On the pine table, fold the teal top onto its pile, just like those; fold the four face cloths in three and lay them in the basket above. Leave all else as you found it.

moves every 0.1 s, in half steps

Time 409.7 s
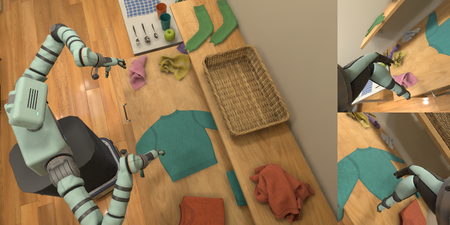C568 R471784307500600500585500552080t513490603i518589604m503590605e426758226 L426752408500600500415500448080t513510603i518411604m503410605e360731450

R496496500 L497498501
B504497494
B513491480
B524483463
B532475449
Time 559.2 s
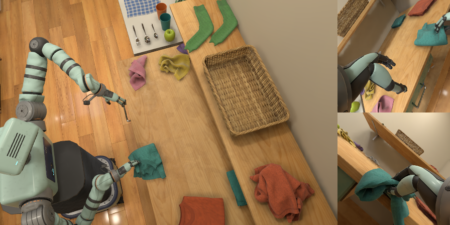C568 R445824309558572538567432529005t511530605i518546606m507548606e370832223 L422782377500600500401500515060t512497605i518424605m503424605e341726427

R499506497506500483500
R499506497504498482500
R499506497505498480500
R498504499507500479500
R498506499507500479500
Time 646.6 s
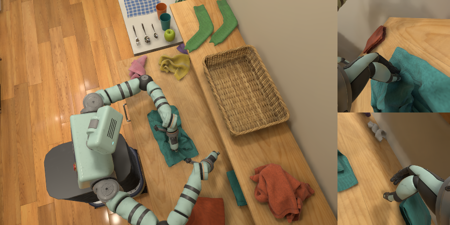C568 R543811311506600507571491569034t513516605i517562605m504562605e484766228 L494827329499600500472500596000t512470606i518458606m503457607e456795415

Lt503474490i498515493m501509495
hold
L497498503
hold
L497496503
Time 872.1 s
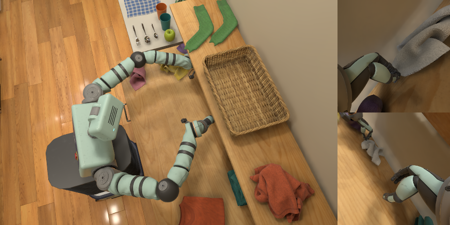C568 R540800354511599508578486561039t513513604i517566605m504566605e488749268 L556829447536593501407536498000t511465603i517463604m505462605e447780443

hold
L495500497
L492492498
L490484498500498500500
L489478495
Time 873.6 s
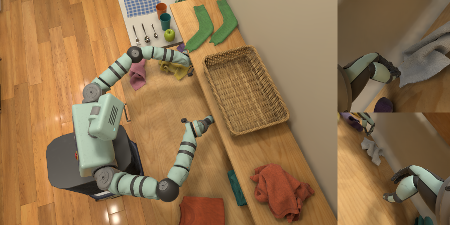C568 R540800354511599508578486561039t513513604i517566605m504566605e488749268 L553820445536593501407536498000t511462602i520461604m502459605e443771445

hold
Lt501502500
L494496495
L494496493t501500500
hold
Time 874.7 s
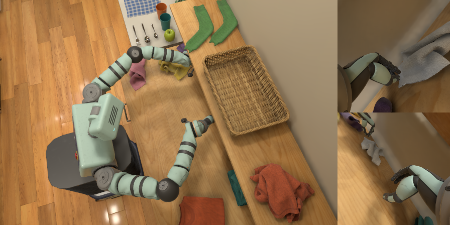C568 R540800354511599508578486561039t513513604i517566605m504566605e488749268 L553820445534594501406534497006t510472604i520453607m502452606e444770444

L499496493498496508500t501523501i500475501m501479500
L499498493500494509500t501515500i500482499m501485499
L497500492500494509500i498490497m501492498
L498498490500494509500t501502500i499496498m500496499
L501496489500494509500i499499499
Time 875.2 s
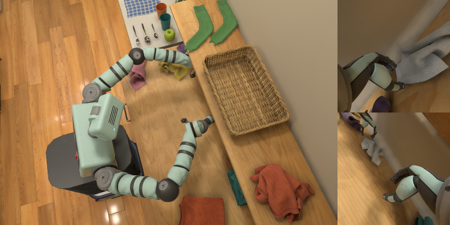C568 R540800354511599508578486561039t513513604i517566605m504566605e488749268 L554820443526596502404526492045t511490604i519431606m503433605e447769441

L501496489499492511500m500499500
L501498489499492511500t501499500i499501499
L502500492499492511500
L501502489498492510500i499500500
L501504487497490512500
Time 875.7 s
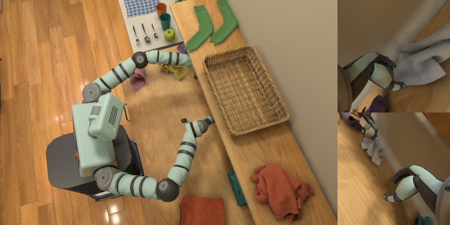C568 R540800354511599508578486561039t513513604i517566605m504566605e488749268 L555821441515599502402515484045t512490604i518432605m503432605e451770436

L503504488499488513500
L501506487499490511500
L501506489498492508500
L499508493498492508500
L496510494
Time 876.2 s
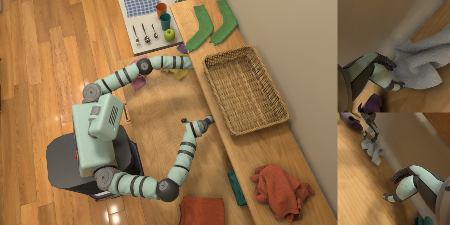C568 R540800354511599508578486561039t513513604i517566605m504566605e488749268 L556824438505600501403505476045t512490604i518432606m503432605e457774427

L495510496
L495510497499500502500
L494510499
L495510497
L493510497502500501500
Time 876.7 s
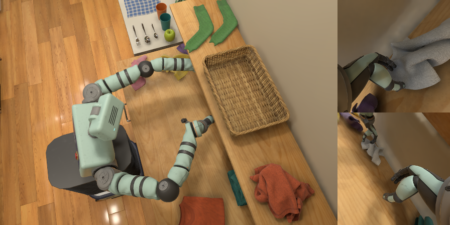C568 R540800354511599508578486561039t513513604i517566605m504566605e488749268 L556828438504600501403504475045t512490604i518432606m503432605e458777426

L492510498
L492506498500500500500
hold
L494502499
hold
Lt500502500
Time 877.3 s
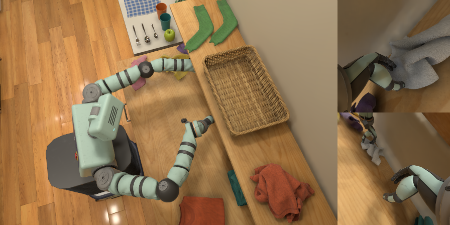C568 R540800354511599508578486561039t513513604i517566605m504566605e488749268 L556829438503600501403503475044t513489604i518432606m503432605e458778425

Lt500496500i500505499m500505500
Li500505500
L492502498i500505500m500505500
L492502498501500498500t500496500i500505500m500505500
L492502498t500496500i500505500m500505500
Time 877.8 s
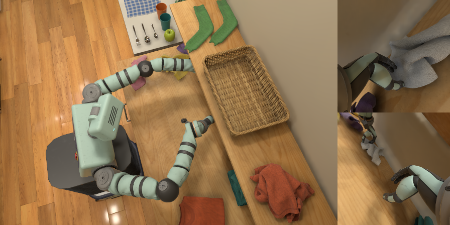C568 R540800354511599508578486561039t513513604i517566605m504566605e488749268 L556829438504600501403504475036t513487604i518438605m503438605e458777426

Lt500496500i500505500m500505500
L492502498501500498500t500496500i500505500m500505500
Lt500496500i500505500m500505500
L494504499499500497500t500496500i500506500m500505500e502500496
L495504497t500496500i500506500m500505500e503500495
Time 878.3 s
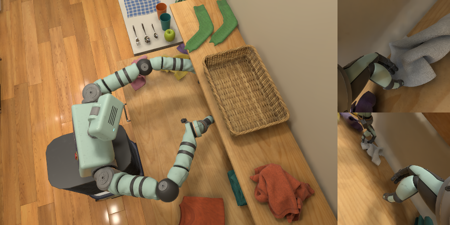C568 R540799354511599508578486561039t513513604i517566605m504566605e488749268 L555829438505600501403505475025t513483604i518446606m503446605e457775428

L495504497501500498500t500495500i500506500m500505500e499504497
L494504499t500495500i500506500m500505500
L494504499501500498500t501495500i500506500m500505500
L494504499t500494500i500507499m500505500
L494504499i500507499m500505500
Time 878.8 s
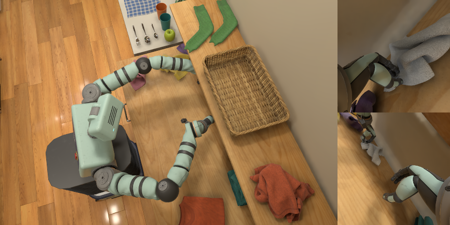C568 R540800354511599508578486561039t513513604i518566605m504566605e488749268 L554829438506600501403506475014t512480604i518454606m503453605e456773429

L494504499501500498500t501494500i500506499m500505500
Lt501494500i500505499m500505500
Lt501494500i500505499m500505500
Lt500493500m500505500
hold
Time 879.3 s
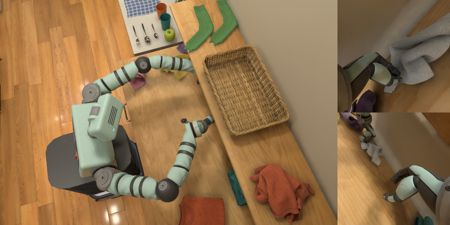C568 R540800354511599508578486561039t513513604i517566605m504566605e488749268 L554829438506600502403507475003t512475605i518460605m503459606e455773430

Lt501487497i499506498m501504498
Lt502477492i498513494m501508496
Lt503470487i497517491m501510494
hold
Lt504471488
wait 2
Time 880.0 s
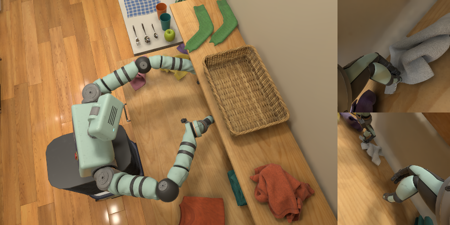C568 R540800354511599508578486561039t513513604i517566605m504566605e488749268 L554829438506600502403506475000t512474605i518460605m504461605e455773430

L495498497501500498500
L491488496500500496500
L487480494500502496500
L485472495502500496500
L484468492503500495500
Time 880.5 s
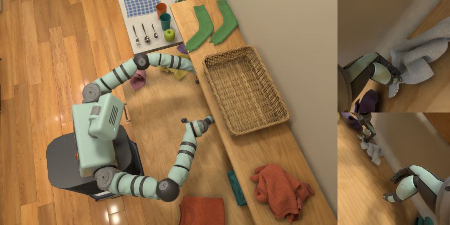C568 R541800354511599508578486561039t513513604i517566605m504566605e488749268 L552826437509600502404509475000t512473605i518460605m504461605e453768432

L484468492
L485472493500500496500
L487474494500500496500
L489474495
L489478495501500498500
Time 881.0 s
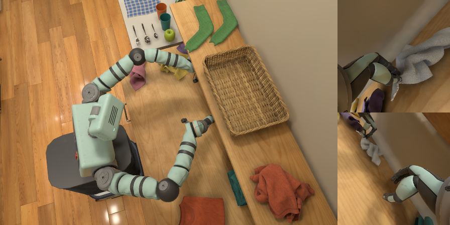C568 R540800354511599508578486561039t513513604i517566605m504566605e488749268 L550819436513599503404513476000t512473605i518460605m504461605e449761435

hold
L495494497
hold
hold
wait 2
L497498501
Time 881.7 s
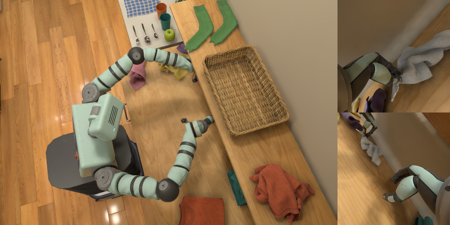C568 R540800354511599508578486561039t513513604i517566605m504566605e488749268 L549817436513599503404514476000t512473605i518460605m504461605e448759435

hold
hold
hold
R485498493500494500500 L485486489501500498500
R474500490503488499500 L475474478502500496500
R468500488503484497500 L467466472502500496500
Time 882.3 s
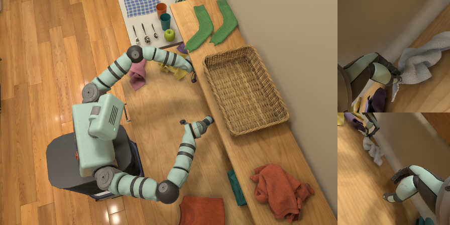C568 R538800353511599510575485564039t513513604i517566605m504566605e488749265 L547815434515599503404515476000t512473605i518460605m504461605e446756436

R467500485502484496500 L463466470502500496500
R465502486501484498500 L464466468502500496500e476474509
R465504486503484499500 L462464467500500496500
R465504486503484497500 L459462466500500496500
R463504485503482497500 L455464464
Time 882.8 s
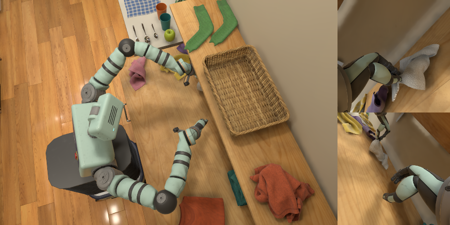C568 R529801350513598514564481575039t513513604i517566605m504566605e486751256 L537806425519598505405520476000t512473605i518460605m504461605e437746439

R461504484505482498500 L453462463501500498500
R462506487505484498500 L451462462502500496500e472486513
R462506487505484498500 L449462463
R464508488505484498500 L450462466501500498500
R465508486506484496500 L448460465
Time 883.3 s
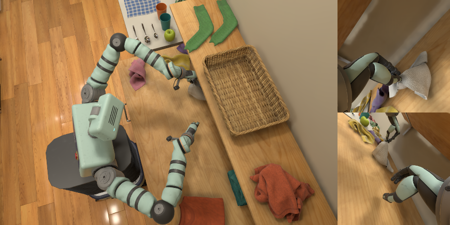C568 R520803346513597520552477582039t513513604i517566605m504566605e483755247 L526797416522597506406522476000t512473605i518460605m504461605e428739442

R465508486506484496500e490508478 L448464465499500497500e476494513
R466508487506486496500 L450466466e478498514
R470510488506486496500 L451468469501500498500e480496511
R472512489507488499500 L451470469e482498510
R474510490507490499500 L454470470e484496506
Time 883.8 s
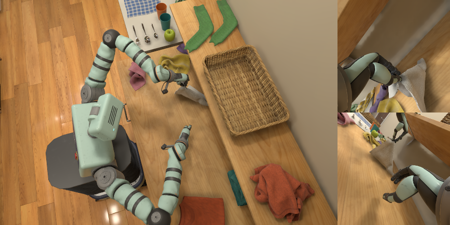C568 R511807343513595529538469587039t513513604i517566605m504566605e479757240 L511787406525597506406525476000t512473605i518460605m504461605e420737445

R476510491505490498500 L455472473500500500500e487498505
R477510492505490498500 L456474475e490502508
R479508493506492496500 L460476477e492504507
R481506493505494498500 L467480480500500500500e497506507
R488502497504496500500 L479488488
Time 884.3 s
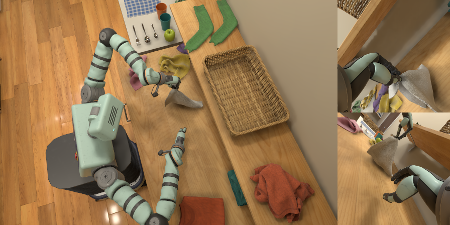C568 R505809341513593535531463588039t513513604i517566605m504566605e477761235 L500781400525597506406526476000t512473605i518460605m504461605e417737447

hold
hold
hold
hold
hold
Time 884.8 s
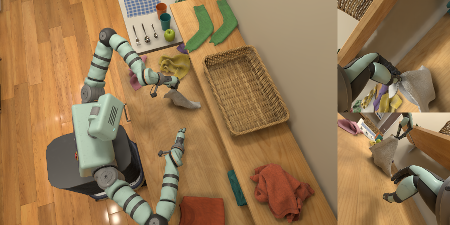C568 R505810341512593536530462588039t513513604i517566605m504566605e477761235 L499781400525597506406526476000t512473605i518460605m504461605e416737447

hold
L500498500
R497498501
hold
hold
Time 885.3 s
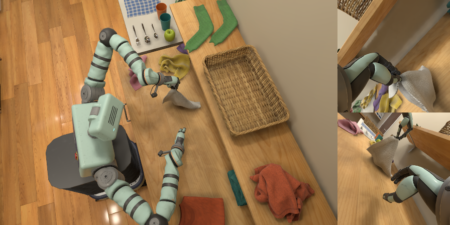C568 R505810341512593536530462588039t513513604i517566605m504566605e477761235 L500781400525597506406526476000t512473605i518460605m504461605e417737447

hold
R496494500 L496494500
R496484500e502498501 L496484500501500498500e503500503
R496472500e500490500 L494468499e503490503
R496458500501500498500e496476500 L492456498499500497500e501476503
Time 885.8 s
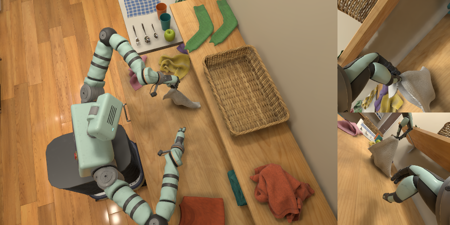C568 R505806341512593536530462588039t513513604i517566605m504566605e476760234 L499778400525596507407526476000t512473605i518460605m504461605e416736448

R494448499e494466504 L493448497e500466500
R495444497e492460503 L494442499e500462496
R498446499e493462506 L497446501e498462495
R500454500498500499500e495466506 L500454500e499464493
R500458500e496468505 L502458501501500498500e500468496
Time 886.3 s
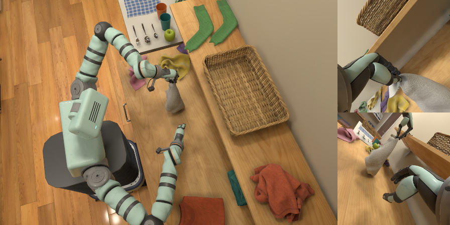C568 R504793341513592536529462588039t513513604i517566605m504566605e473749234 L498764399526596506407527476000t512473605i518460605m504461605e414725447

R499458502e493466506 L500460500e500466496
R497458501e493464506 L498458499e498464495
R496460500e493466506 L496458500e498466495
R498458499e494468504 L497456501e498466495
R500456500e494470504 L500456500e501466494
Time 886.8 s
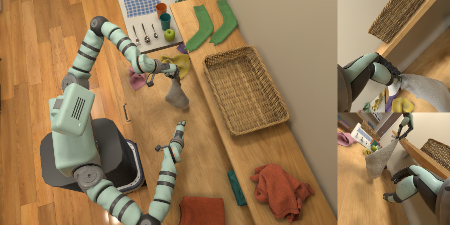C568 R504782341513593536529462588039t513513604i517566605m504566605e471739235 L499753399527596507407527476000t512473605i518460605m504461605e413715445

R499458502e493470506 L500458500e501468494
R499460502e495472506 L499460502499500502500e500470496
R498462499e496478505 L500462500e503474495
R498466499499500502500e496486505 L500468500e503480497
R500476500e497490505 L500476500e504484500
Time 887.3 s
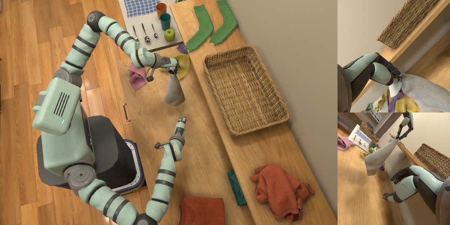C568 R505771341513593535530463588039t513513604i517566605m504566605e469732236 L499742399526596506407526476000t512473605i518460605m504461605e413707444

R499490502e500502504 L502488501e506498501
Re501510503 L499498502e506510501
hold
hold
hold
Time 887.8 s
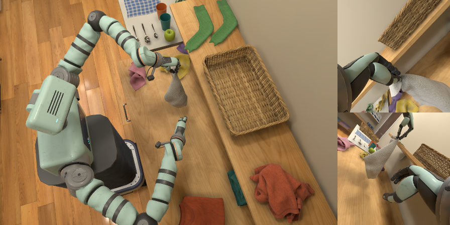C568 R505770341512593535530463588039t513513604i517566605m504566605e469732236 L500741400525596506407526476000t512473605i518460605m504461605e413707445

L495494497500500500500
hold
hold
hold
hold
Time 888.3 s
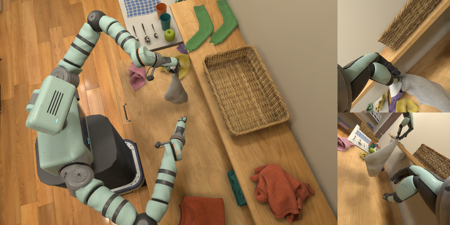C568 R505770341512593535530463588039t513513604i517566605m504566605e469732236 L500741399525597506407526476000t512473605i518460605m504461605e413707444

L497496501
hold
hold
hold
hold
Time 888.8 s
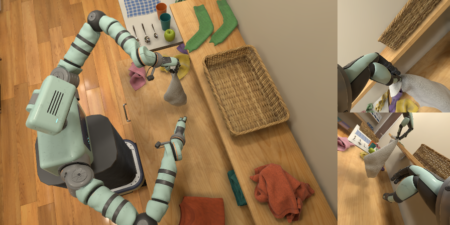C568 R505770341512593535530463588039t513513604i517566605m504566605e469732236 L500741400525597506407526476000t512473605i518460605m504461605e413707445

hold
hold
hold
hold
hold
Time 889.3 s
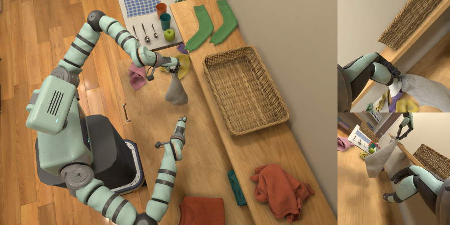C568 R505770341512593535530463588039t513513604i517566605m504566605e469732236 L500741400525597506407526476000t512473605i518460605m504461605e413707445

hold
hold
hold
hold
hold
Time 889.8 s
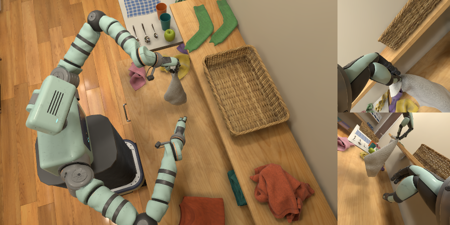C568 R505770341512593535530463588039t513513604i517566605m504566605e469732236 L500741400525597506407526476000t512473605i518460605m504461605e413707445

hold
hold
hold
hold
hold
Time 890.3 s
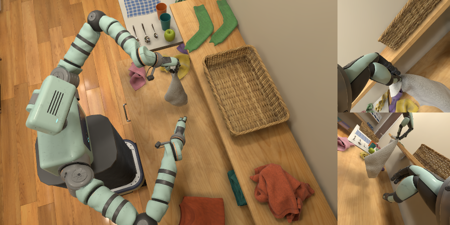C568 R505770341512593535530463588039t513513604i517566605m504566605e469732236 L500741400525597506407526476000t512473605i518460605m504461605e413707445

hold
hold
hold
hold
hold
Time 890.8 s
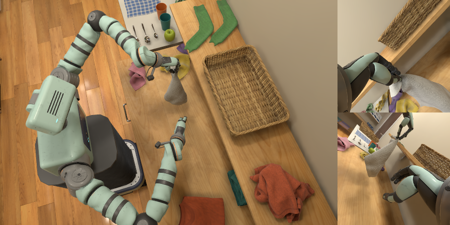C568 R505770341512593535530463588039t513513604i517566605m504566605e469732236 L500741400525597506407526476000t512473605i518460605m504461605e413707445

hold
hold
hold
hold
hold
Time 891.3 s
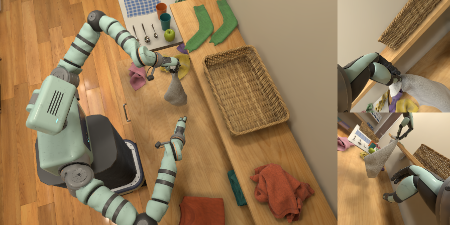C568 R505770341512593535530463588039t513513604i517566605m504566605e469732236 L500741400525597506407526476000t512473605i518460605m504461605e413707445

hold
hold
hold
hold
hold
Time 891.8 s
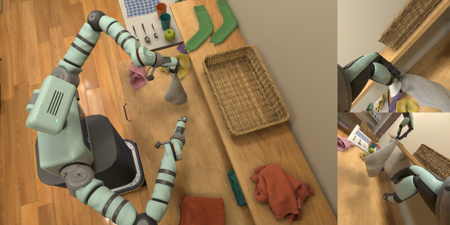C568 R505770341512593535530463588039t513513604i517566605m504566605e469732236 L500741400525597506407526476000t512473605i518460605m504461605e413707445

hold
hold
hold
hold
hold
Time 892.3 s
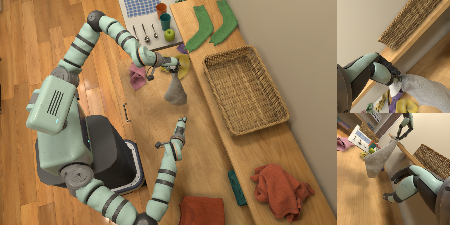C568 R505770341512593535530463588039t513513604i517566605m504566605e469732236 L500741400525597506407526476000t512473605i518460605m504461605e413707445

hold
hold
R499498497t500496500i500503500m500503500 L502496501499514502500
R501498494t500495500i500505500m500505500 L508496502498526504500
R501496494t500495500 L512498503498530504500
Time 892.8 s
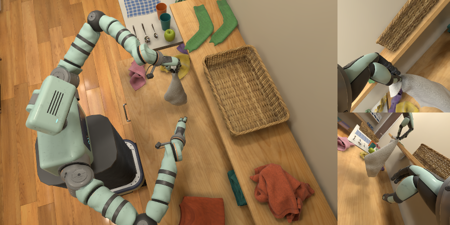C568 R505770340512593535530463588045t513511604i518568605m504568605e469732236 L501741400524597503404524485000t513473605i518460605m504461605e413708446

R501496494 L511498501500532504500
R501498494 L511498501500532504500
R502498492 L511500501500532504500
R502498492 L509500500501532503500
R501498494 L509500500501532503500
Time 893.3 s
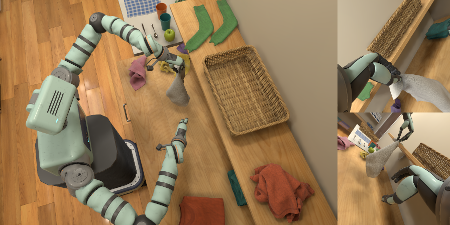C568 R507770338512593535530463588050t513508604i518570605m504571605e468732234 L504742400520598497403520515000t513473605i518460605m504461605e413713448

R503496495 L509500500500534504500
R503496495 L509502500500534504500
R501498494 L507504499501532503500
R501498494500498500500 L507504499501532503500
R501498494 L507504499503532503500
